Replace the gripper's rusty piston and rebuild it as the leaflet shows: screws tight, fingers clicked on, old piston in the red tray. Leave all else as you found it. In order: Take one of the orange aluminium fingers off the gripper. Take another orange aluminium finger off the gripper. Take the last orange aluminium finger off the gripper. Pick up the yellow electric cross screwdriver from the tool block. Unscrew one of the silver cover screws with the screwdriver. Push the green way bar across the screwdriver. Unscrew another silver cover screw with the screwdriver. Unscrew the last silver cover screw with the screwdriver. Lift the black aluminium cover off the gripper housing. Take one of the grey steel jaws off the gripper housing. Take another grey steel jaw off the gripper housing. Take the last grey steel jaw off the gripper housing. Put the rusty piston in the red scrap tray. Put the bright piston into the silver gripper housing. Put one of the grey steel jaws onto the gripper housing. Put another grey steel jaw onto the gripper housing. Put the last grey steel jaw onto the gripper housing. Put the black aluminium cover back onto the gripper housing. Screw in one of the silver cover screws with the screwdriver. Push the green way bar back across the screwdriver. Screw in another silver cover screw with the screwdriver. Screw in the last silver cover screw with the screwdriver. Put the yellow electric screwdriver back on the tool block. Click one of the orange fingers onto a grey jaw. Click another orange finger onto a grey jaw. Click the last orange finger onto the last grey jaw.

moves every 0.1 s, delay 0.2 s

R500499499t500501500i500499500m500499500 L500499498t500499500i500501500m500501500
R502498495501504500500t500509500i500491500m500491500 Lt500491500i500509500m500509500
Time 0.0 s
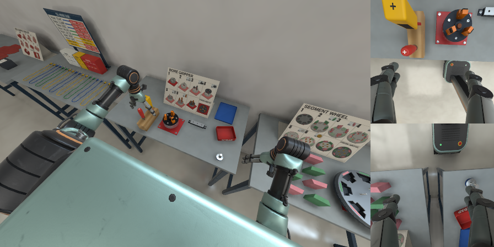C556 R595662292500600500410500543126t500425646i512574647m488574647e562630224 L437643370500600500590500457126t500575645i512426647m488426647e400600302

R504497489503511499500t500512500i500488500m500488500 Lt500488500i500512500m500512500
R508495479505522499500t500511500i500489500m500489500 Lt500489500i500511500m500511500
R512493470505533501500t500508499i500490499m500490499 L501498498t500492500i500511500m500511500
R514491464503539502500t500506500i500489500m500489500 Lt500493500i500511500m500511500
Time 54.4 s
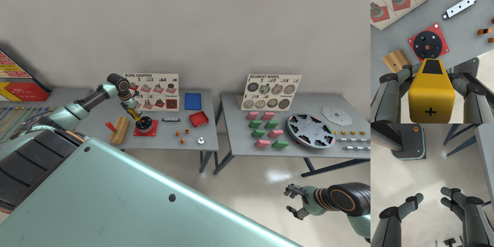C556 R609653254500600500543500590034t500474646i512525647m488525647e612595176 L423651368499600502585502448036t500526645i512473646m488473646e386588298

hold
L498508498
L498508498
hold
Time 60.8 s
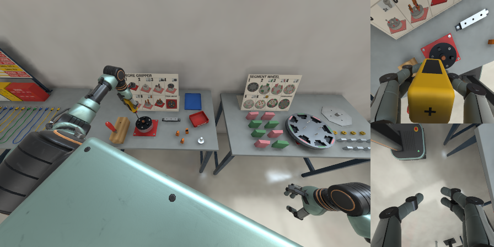C556 R609653254500600500543500590034t500474646i512525647m488525647e612595175 L414650385499600502585502448036t500526645i512473646m488473646e397595306

hold
hold
hold
hold
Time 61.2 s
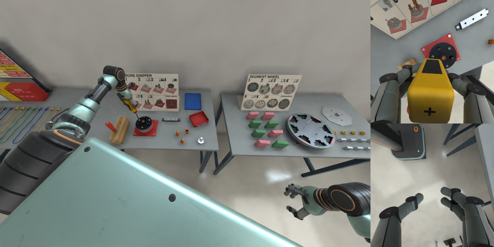C556 R609653254500600500543500590034t500474646i512525647m488525647e612595176 L414650385499600502585502448036t500526645i512473646m488473646e397595306

hold
hold
hold
hold
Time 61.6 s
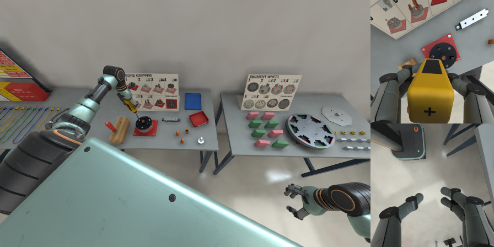C556 R609653254500600500543500590034t500474646i512525647m488525647e612595176 L414650385499600502585502448036t500526645i512473646m488473646e397595306

hold
hold
hold
hold
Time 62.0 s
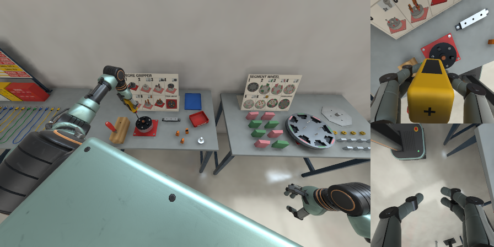C556 R609653254500600500543500590034t500474646i512525647m488525647e612595175 L414650385499600502585502448036t500526645i512473646m488473646e397595306

hold
hold
R497499502t500499500i500502500m500502500 L499500498
R495499503 L499492498
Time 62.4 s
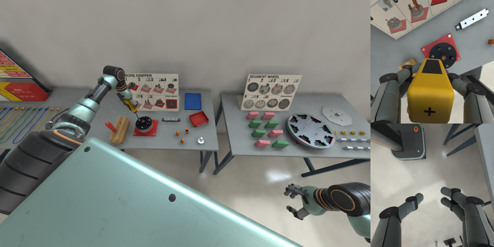C556 R609653254500600500543500590034t500474646i512525647m488525647e612595175 L414650385499600502585502448036t500526645i512473646m488473646e397595306

R495499503 L499485500
R496499501 L500480498500501500500
L505482490500506500500
L512489482500514500500
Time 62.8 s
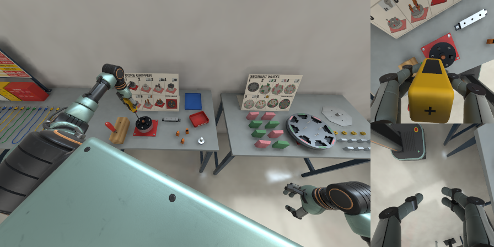C556 R608653254500600500543501590036t500473646i512526647m488526647e610599175 L414646383499600501585501448036t500526645i512473646m488473646e396592305

L520491473500524500500
L527491464500534500500
L532492458499540500500
L535493454499543500500
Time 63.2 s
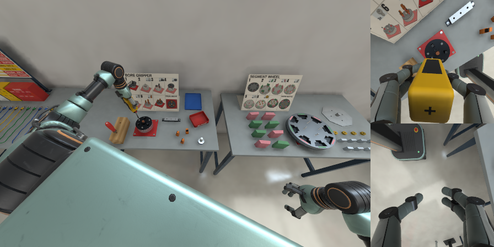C556 R608653255500600500543500590037t500473646i512527647m488527647e610599175 L421642376499600502568502427036t500526645i512473646m488473646e388586301

L536494454499543500500
L536494454499543500500
L534494456499542499500
L531494460499539499500
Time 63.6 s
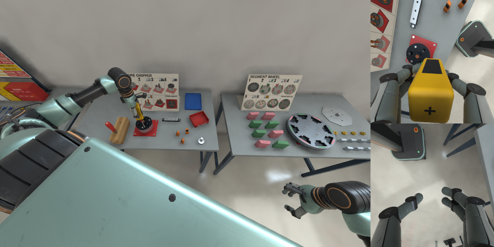C556 R608653255500600500543500590037t500473646i512527647m488527647e610599176 L436640356499600501511501401036t500526645i512473646m488473646e382578297

L523495469499530500500
L514496480499518500500
L507497489499509499500
hold
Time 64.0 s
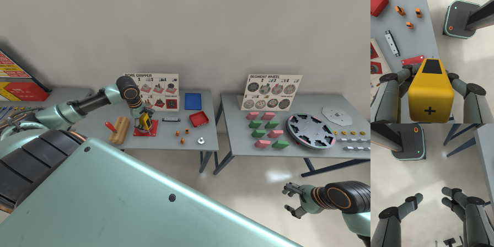C556 R608653255500600500543500590037t500473646i512527647m488527647e610599176 L447638342500600500461500408036t500526645i512473646m488473646e383585295

hold
L500499499500500500500
hold
hold
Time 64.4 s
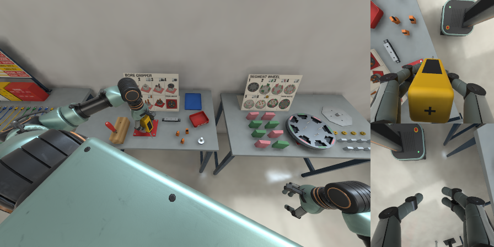C556 R608653255500600500543500590037t500473646i512527647m488527647e610599176 L448638340500600500457500410036t500526645i512473646m488473646e383585294

hold
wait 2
R499500499 L499499499
hold
hold
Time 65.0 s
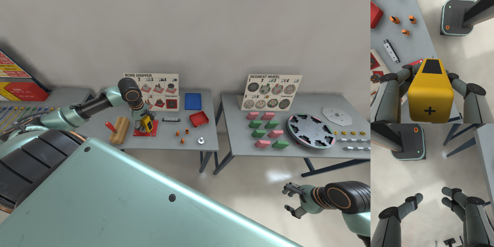C556 R608653255500600500543500590037t500473646i512527647m488527647e609600176 L449638340500600500456500410036t500526645i512473646m488473646e383585294

hold
B500501502
B501502508
B502505518
